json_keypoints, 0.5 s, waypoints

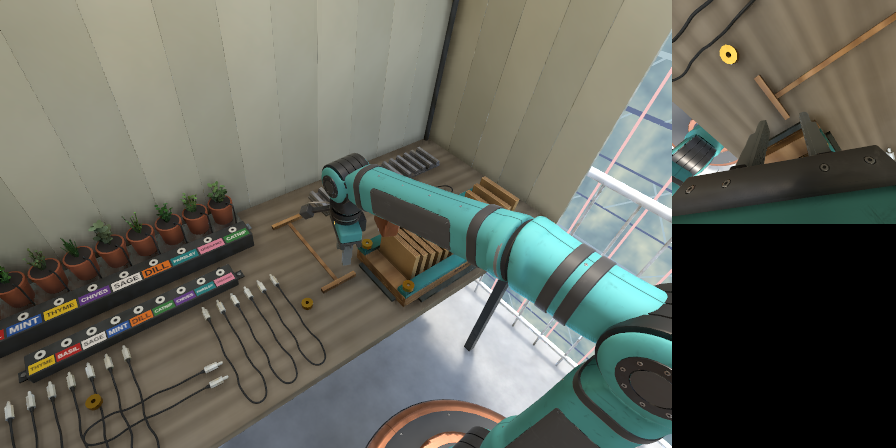R 539 140 98, 0 -1 -100, 99 -14 0, 42. Base. Camera -26 397 805, 66 -27 -70, -36 -93 3
{"arm": {"points": [538.1, 140.9, 217.7, 507.8, 144.3, 97.5, 569.5, 135.8, 97.9]}, "base": [0.0, 0.0, 0.000]}

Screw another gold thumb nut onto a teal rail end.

{"arm": {"points": [488.3, 246.3, 168.8, 457.9, 240.1, 48.8, 518.9, 252.8, 48.8]}, "base": [0.1, 0.1, 0.000]}
